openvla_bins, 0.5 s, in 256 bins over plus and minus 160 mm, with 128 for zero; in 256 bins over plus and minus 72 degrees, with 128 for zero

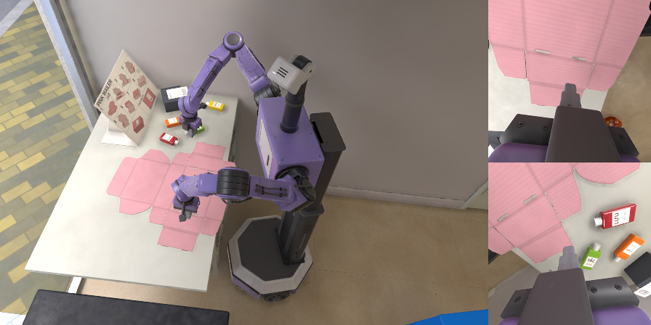R -251 -137 1713, -6 55 83, -87 -44 23, 0. L -230 217 1478, -4 61 79, 98 20 -10, 0. Base. Camera 1394, 5 -61 -79

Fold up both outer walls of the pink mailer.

165 184 116 124 114 108 0 127 129 130 128 128 128 0 128 128 128
